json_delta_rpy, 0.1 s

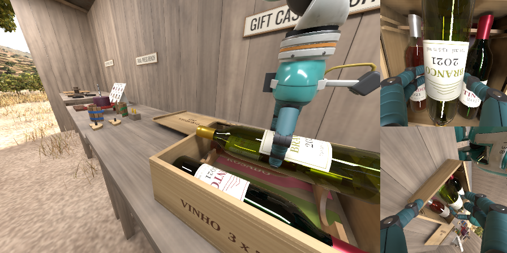R 525 -115 218, -46 48 -75, -73 27 63, 79, tips 0 -48 145, 12 48 146, -12 47 147. L 445 95 133, 9 1 -100, -99 -15 -9, 67, tips 0 43 145, 12 -41 147, -12 -41 147. Base. Head 44 21. Camera 175 65 255, 67 66 -35, 70 -71 0

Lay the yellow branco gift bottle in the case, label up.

{"left": {"position": {"x": -0.1, "y": 0.4, "z": -9.9}, "grip": 0.42}}
